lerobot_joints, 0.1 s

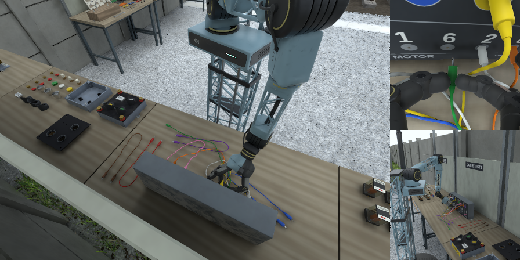R joints -56 71 4 115 52 -49 82, 493 429 67, 68 4 -74, 19 -97 13, 5, tips 0 -18 159, 30 92 178, 0 10 162, -30 93 177. Torso joints 821. Camera 781 546 855, -43 -46 -78, -70 71 -3
{"j1.pos": -55.6, "j2.pos": 71.0, "j3.pos": 4.0, "j4.pos": 114.5, "j5.pos": 51.9, "j6.pos": -48.8, "j7.pos": 82.0, "grip.pos": 3, "thumb_x.pos": 0.0, "thumb_y.pos": -18.2, "thumb_z.pos": 159.4, "index_x.pos": 30.3, "index_y.pos": 91.6, "index_z.pos": 177.7, "middle_x.pos": 0.0, "middle_y.pos": 10.4, "middle_z.pos": 161.5, "ring_x.pos": -30.3, "ring_y.pos": 92.6, "ring_z.pos": 177.0, "t1.pos": 820.9}

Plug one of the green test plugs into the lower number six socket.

{"j1.pos": -55.6, "j2.pos": 71.0, "j3.pos": 4.0, "j4.pos": 114.3, "j5.pos": 51.9, "j6.pos": -48.7, "j7.pos": 81.8, "grip.pos": 0, "thumb_x.pos": 0.0, "thumb_y.pos": -8.4, "thumb_z.pos": 154.0, "index_x.pos": 30.3, "index_y.pos": 93.5, "index_z.pos": 177.2, "middle_x.pos": 0.0, "middle_y.pos": -4.6, "middle_z.pos": 153.0, "ring_x.pos": -30.3, "ring_y.pos": 93.6, "ring_z.pos": 177.1, "t1.pos": 820.9}
